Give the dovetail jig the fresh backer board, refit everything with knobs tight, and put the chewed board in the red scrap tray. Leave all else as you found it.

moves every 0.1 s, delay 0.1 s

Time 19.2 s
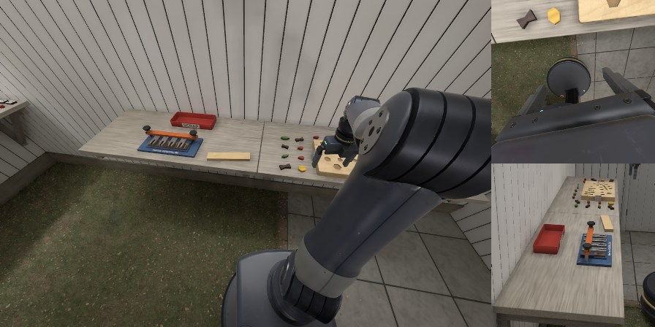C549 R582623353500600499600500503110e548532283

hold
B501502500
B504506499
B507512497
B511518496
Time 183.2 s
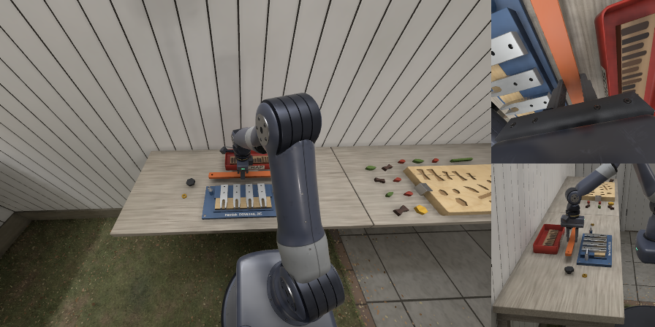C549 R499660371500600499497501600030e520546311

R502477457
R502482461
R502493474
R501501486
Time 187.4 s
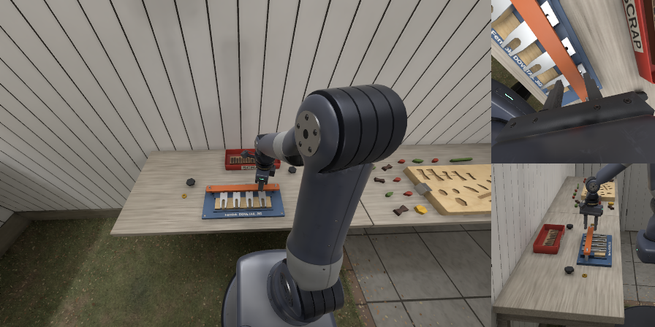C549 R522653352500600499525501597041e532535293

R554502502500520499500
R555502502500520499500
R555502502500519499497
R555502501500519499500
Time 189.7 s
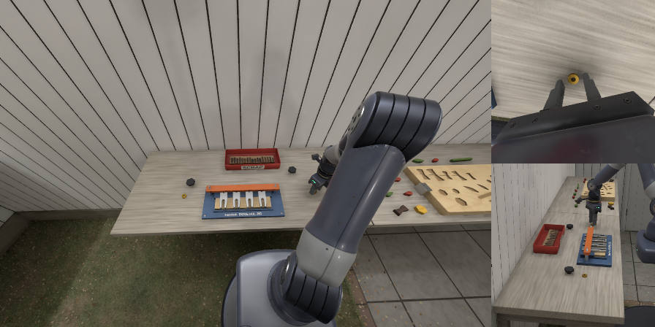C549 R583670353500600499585500552038e559544307

hold
hold
R500499500500500499462
hold
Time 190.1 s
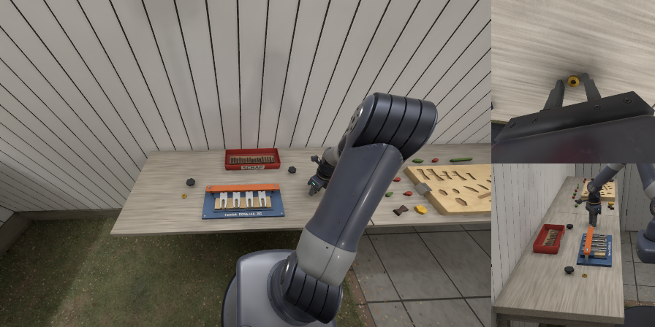C549 R583671353500600499585500553038e560545308

R500500500500500500500
hold
R500500499
hold
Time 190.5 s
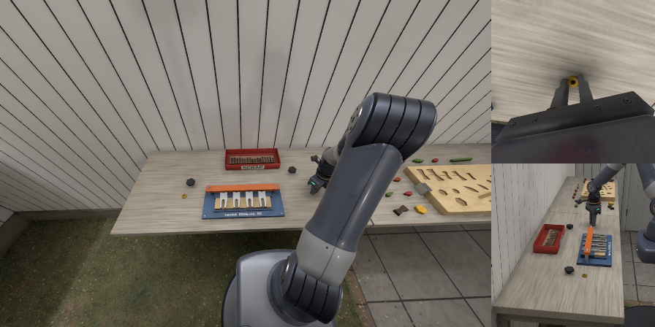C549 R583671353501600499585500552021e560545308

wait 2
R499495499
R497489499
R486486499
R473485499
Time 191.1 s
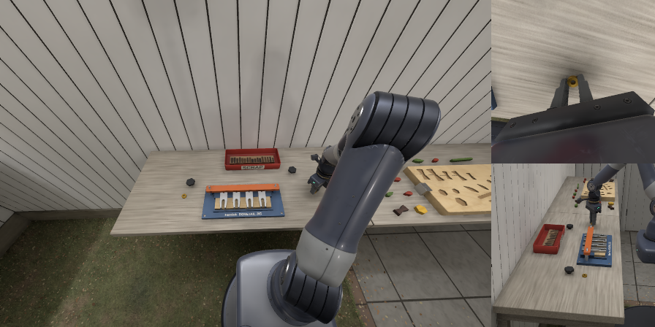C549 R582668353501600499585500552021e559544307

R461482498
R455479498
R451478498
R450478497500500501500
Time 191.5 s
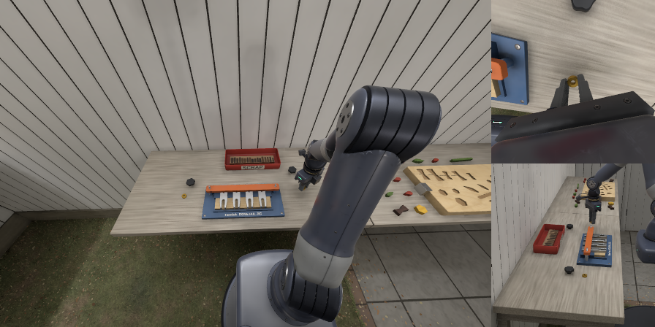C549 R564660353501600499585499552021e550538301

R450478497
R452479498
R457481498
R465485499
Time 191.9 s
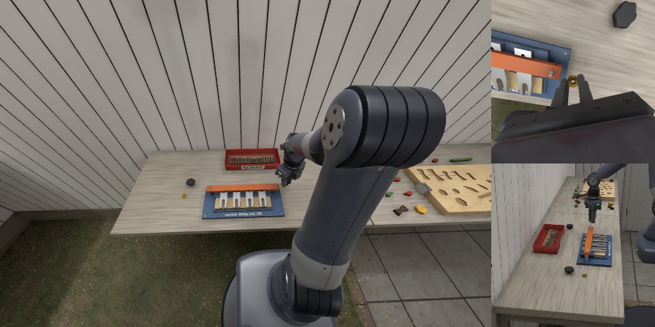C549 R544651352501600499585499552021e540534292

R478494499
R490503499
R496505500
R499502500
